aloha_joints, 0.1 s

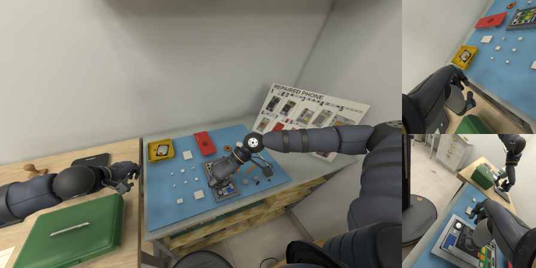R joints 90 64 -115 120 122 -42 -65, 359 -153 940, -7 12 -99, -12 98 13, 11, tips 18 29 106, 18 66 108, 6 44 74, -10 40 66, -22 40 58. L joints 82 63 -98 133 46 -57 57, 440 168 969, 0 0 -100, -90 43 0, 6, tips 18 -32 106, 18 -61 108, 7 -43 74, -10 -40 66, -21 -39 59. Torso joints 741. Base. Camera 131 -20 1458, 71 -18 -68, -24 -97 0
[1.434, 1.100, -1.718, 2.323, 0.802, -1.003, 0.994, 0.06, 0.018, -0.032, 0.106, 0.018, -0.061, 0.108, 0.007, -0.043, 0.074, -0.010, -0.040, 0.066, -0.021, -0.039, 0.059, 1.579, 1.113, -2.004, 2.095, 2.129, -0.731, -1.127, 0.11, 0.018, 0.029, 0.106, 0.018, 0.066, 0.108, 0.006, 0.044, 0.074, -0.010, 0.040, 0.066, -0.022, 0.040, 0.058, 0.741, 0.000, 0.000, 0.000]

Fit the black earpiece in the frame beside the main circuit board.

[1.433, 1.100, -1.718, 2.321, 0.803, -1.001, 0.992, 0.06, 0.018, -0.032, 0.106, 0.018, -0.061, 0.108, 0.007, -0.044, 0.073, -0.010, -0.040, 0.065, -0.021, -0.039, 0.060, 1.576, 1.089, -1.988, 2.076, 2.142, -0.783, -1.174, 0.16, 0.017, 0.024, 0.106, 0.017, 0.071, 0.107, 0.006, 0.044, 0.074, -0.010, 0.040, 0.066, -0.021, 0.039, 0.059, 0.741, 0.000, 0.000, 0.000]
